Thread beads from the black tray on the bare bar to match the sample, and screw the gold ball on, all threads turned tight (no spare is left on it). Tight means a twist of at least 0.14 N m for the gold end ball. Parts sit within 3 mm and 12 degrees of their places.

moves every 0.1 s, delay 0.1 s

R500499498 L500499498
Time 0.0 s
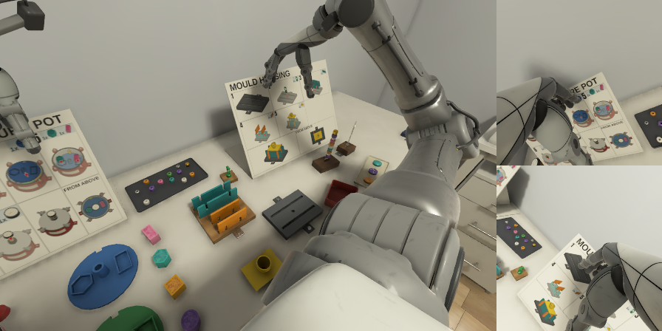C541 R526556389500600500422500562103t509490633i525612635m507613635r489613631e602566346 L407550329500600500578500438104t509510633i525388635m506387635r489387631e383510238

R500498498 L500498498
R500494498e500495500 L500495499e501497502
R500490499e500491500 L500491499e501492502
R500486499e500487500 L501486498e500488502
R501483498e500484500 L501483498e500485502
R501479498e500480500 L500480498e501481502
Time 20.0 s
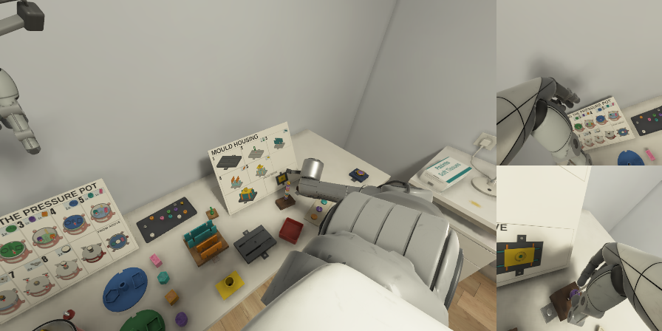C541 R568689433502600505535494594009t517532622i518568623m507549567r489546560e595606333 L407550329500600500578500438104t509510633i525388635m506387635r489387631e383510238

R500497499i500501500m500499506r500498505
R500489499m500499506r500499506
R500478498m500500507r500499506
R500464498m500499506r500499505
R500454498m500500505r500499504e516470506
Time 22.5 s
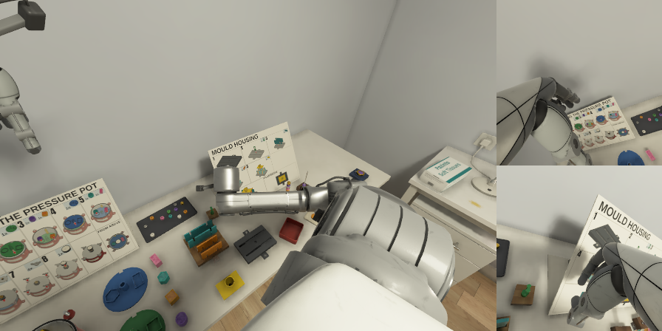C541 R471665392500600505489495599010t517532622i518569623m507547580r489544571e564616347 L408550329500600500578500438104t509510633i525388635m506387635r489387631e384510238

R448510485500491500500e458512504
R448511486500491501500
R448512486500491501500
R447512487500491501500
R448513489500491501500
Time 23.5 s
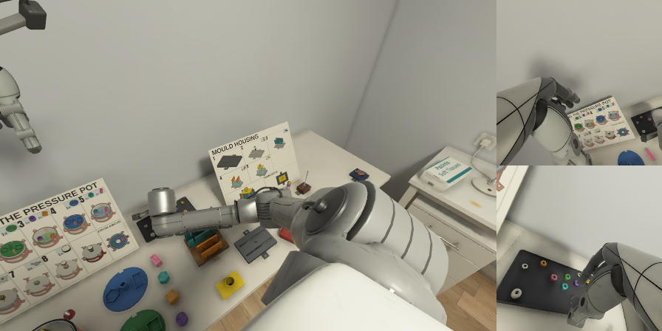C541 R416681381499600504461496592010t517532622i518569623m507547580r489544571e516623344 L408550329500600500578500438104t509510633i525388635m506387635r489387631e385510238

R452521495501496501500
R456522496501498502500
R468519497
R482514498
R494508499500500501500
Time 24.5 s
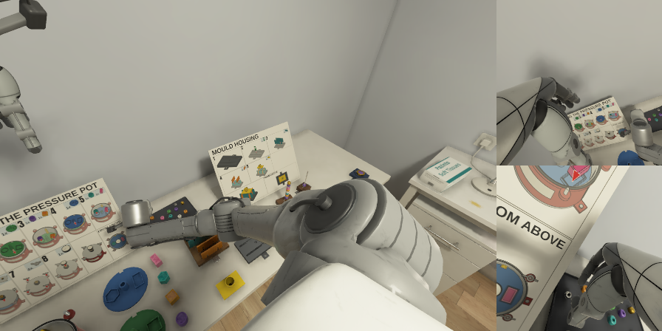C541 R396692380498600505457495590010t517532622i518569623m507547580r489544571e493622335 L408550329500600500578500438104t509510633i525388635m506387635r489387631e385510238

R499504498
R498509497
R498510497
R499509498
R500508499
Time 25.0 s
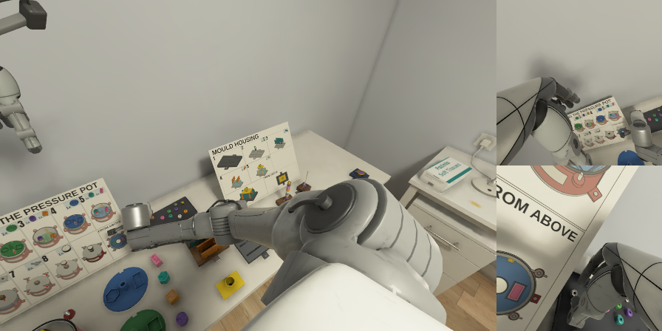C541 R395697380498600504457495590010t517532622i518569623m507547580r489544571e490622332 L408550329500600500578500438104t509510633i525388635m506387635r489387631e385510238

R501506499
hold
R501500498
Ri500500501
Rt500502501i500498501
Rt500504501i500496501
Ri500495500
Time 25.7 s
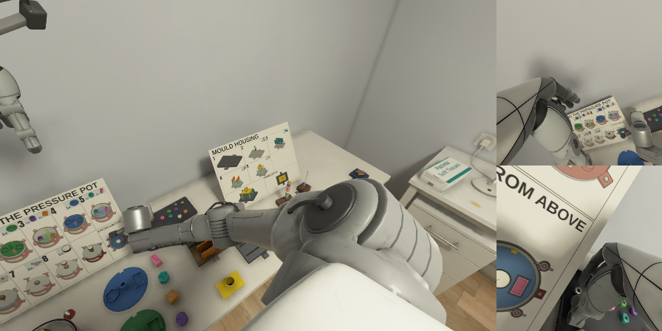C541 R395699380498600505457495590009t517532622i518569624m507547580r489544571e489623332 L408550329500600500578500438104t509510633i525388635m506387635r489387631e385510238

Rt501505500i501494500
Rt501505500i501494500
Rt501505500i501494500
Rt501505500i501494499
Rt500501500i500498499
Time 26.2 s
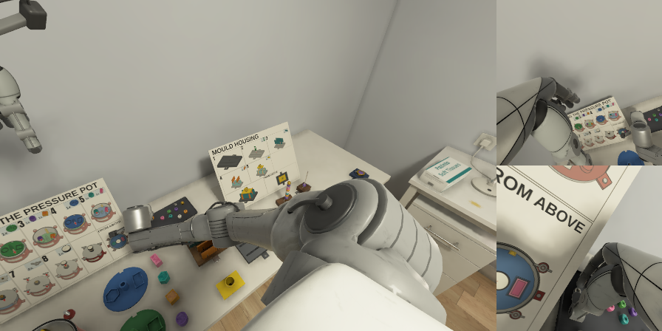C541 R395699380497600505457495590000t518539623i519564625m507547580r489544571e489622332 L408550329500600500578500438104t509510633i525388635m506387635r489387631e385510238

Rt500504498i500495497m500500499r500500499
R501501498t501505498i501494497m500500497r500500497
R501498498m500500496
R501492498t500505499r500500497e499496504
R508486499m500500497r500501497e509497510
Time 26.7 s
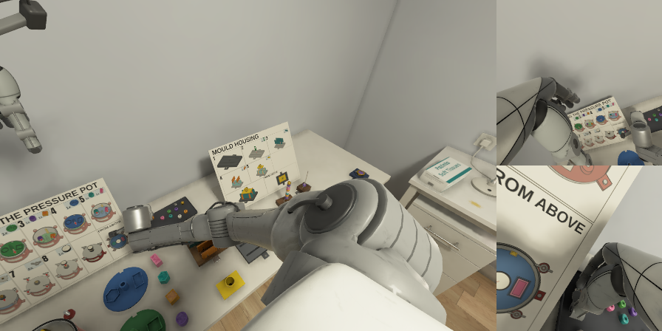C541 R395698380498600504457495590000t518540622i519562624m507547576r489544568e490622333 L408550329500600500578500438104t509510633i525388635m506387635r489387631e385510238

R519479500t501506498i501494498m500500497
R532476500t501507497i501493497m500500497r500501497
R543474501500501500500t501508497i501492497m500500497r500501497
R550474503500503500500t501509496i501491496m500500497
R551476504500505499500t501510496r500501498e547500516
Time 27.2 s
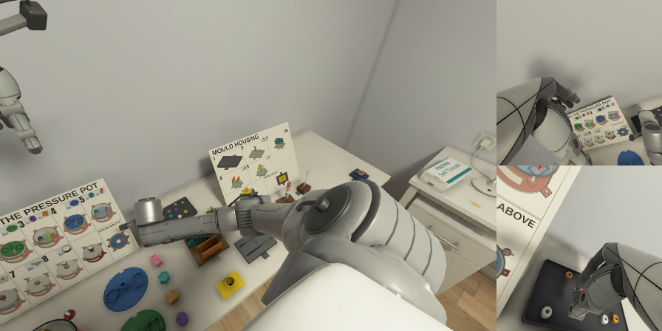C541 R413686380497600505459494591000t518540622i519562624m507547572r489545564e513625342 L408550329500600500578500438104t509510633i525388635m506387635r489387631e385510238

R551478505499506499500t501511496i502490495m500501498r500501498e544497514
R551479506499507499500e543497510
R552480507500508499500t501511496m500501498r500500498e542496507
R553481507500509499500e541494505
R553482508500509499500
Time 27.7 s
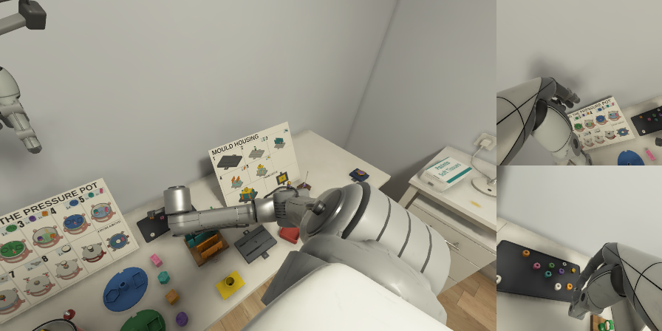C541 R440675384498600505471494596000t518541623i519562624m507548569r489546561e538623347 L408550329500600500578500438104t509510633i525388635m506387635r489387631e384510238

R553483510500509499500
R553484511499510499500
R553484511499511499500e537489502
R553485512500511499500e537487501
R553486513500511499500e536486499
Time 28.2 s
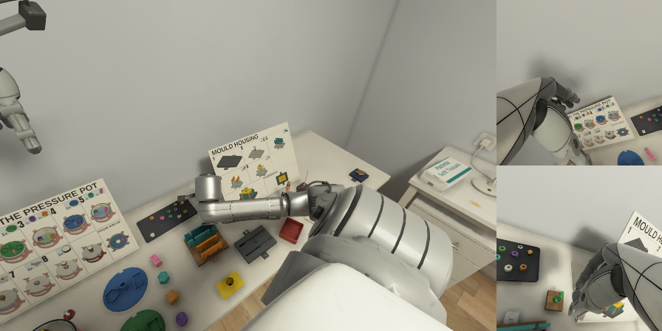C541 R469666391499600505489495599000t518541623i519562624m507548569r489546561e560618347 L408550329500600500578500438104t509510633i525388635m506387635r489387631e384510238

R553487513500511499500e535485497
R553487514500511499500e534484496
R553488515500511499500e533483495
R553489515500511499500e532482495
R552490516500511500500e530482494
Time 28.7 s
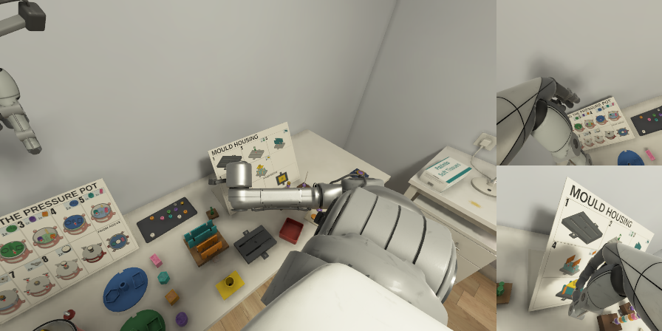C541 R497661399500600505509495599000t518541623i519562624m507548569r489546561e580609344 L408550329500600500578500438104t509510633i525388635m506387635r489387631e384510238

R552491517501511500500e528482493
R551491518501511499500e526482493
R551492519500510499500e523482493
R551494519500510499500e522482493
R552495520501509499500
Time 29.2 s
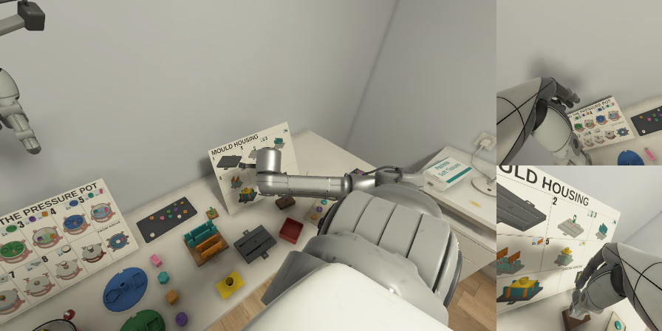C541 R525657410501600504528495596000t518541623i519562624m507548569r489546561e595598339 L407550329500600500578500438104t509510633i525388635m506387635r489387631e384510238

R551496521501508499500
R550497522500508499500
R550499522500508500500e511488495
R549501523501507500500e509489496
R548505524501506499500e506492498
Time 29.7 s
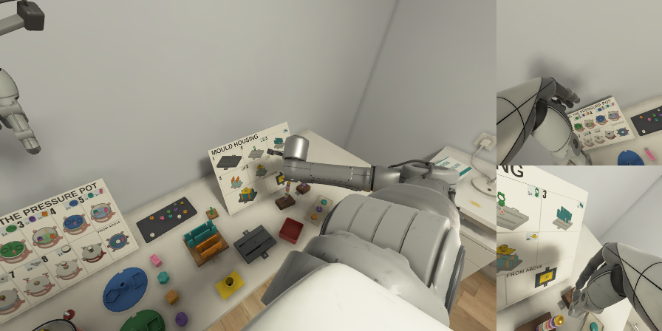C541 R552657423502600504542496591000t518541623i519562624m507548569r489546561e604591335 L407550329500600500578500438104t509510633i525388635m506387635r489387631e383510238

R545509524501504499500
R536511520
R523513512
R511510505
R503504501
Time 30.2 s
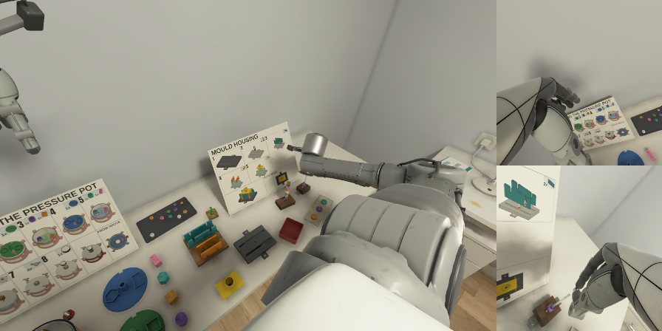C541 R568663432502600504545495589000t518541623i519562624m507548569r489546561e604591334 L407550329500600500578500438104t509510633i525388635m506387635r489387631e383510238

Rt501509496i501491495m500500499
R500499498t501506497i501494497
R500499498t501505498i501495498m499500500
Rm500500501r500500501
Rm500500502
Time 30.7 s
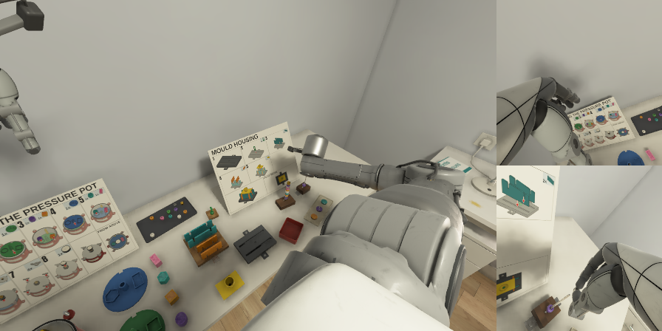C541 R569663432503600505545495589000t518541622i519562625m507548568r489546561e604591334 L407550329500600500578500438104t509510633i525388635m506387635r489387631e383510238

R499502499r500500502
R498506499
R498508499
R499508498
R500506498
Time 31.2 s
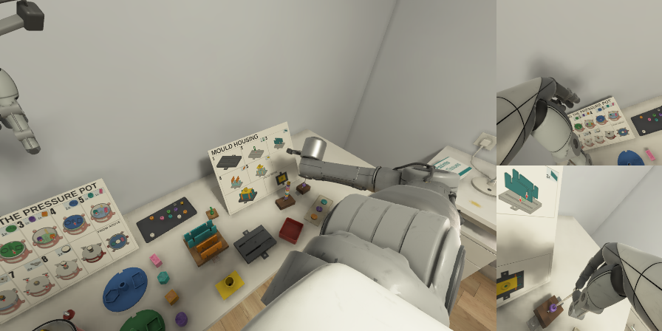C541 R568667432503600505545495589000t518541622i519562625m507548570r489546563e603594334 L407550329500600500578500438104t509510633i525388635m506387635r489387631e383510238

R500504498
hold
hold
R501499499
hold
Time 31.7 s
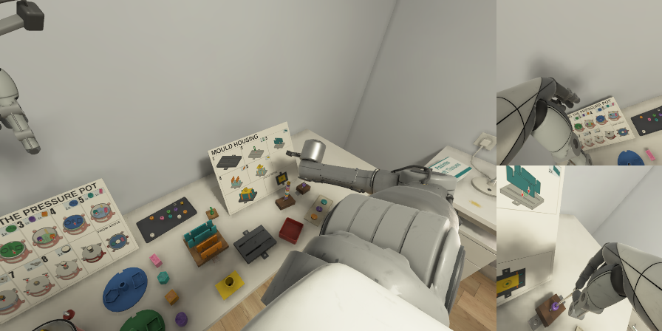C541 R568669432503600505545495589000t518541622i519562625m507548570r489546563e602595334 L407550329500600500578500438104t509510633i525388635m506387635r489387631e383510238

hold
R500505498
R500512498
R500521499e490513502
R500527499e488516501
